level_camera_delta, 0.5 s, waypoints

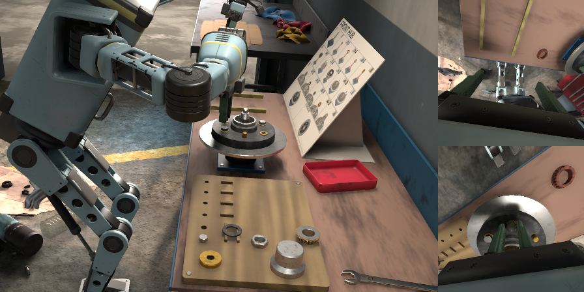R 56 550 1293, 0 100 0, 32 0 95, 24. L 57 444 1701, -24 93 -28, 6 -27 -96, 110. Base. Camera 654, 3 45 89, 100 -7 0

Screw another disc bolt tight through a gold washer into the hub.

R500499500500377500500 L500500499 B500500500
